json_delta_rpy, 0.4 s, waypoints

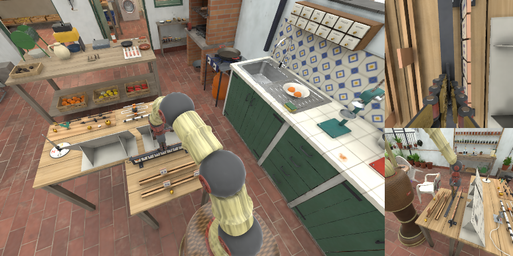R 664 61 186, -1 0 -100, 99 -12 -1, 5. Base. Camera 49 157 1101, 57 -30 -77, -46 -89 0

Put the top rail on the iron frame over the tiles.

{"arm": {"position": {"x": 45.1, "y": 3.5, "z": -10.0}, "rotation": {"roll": 0.1, "pitch": -0.6, "yaw": 0.0}, "grip": 0.00}, "base": {"forward": 0.1, "left": -0.1, "turn_left": 0.0}}
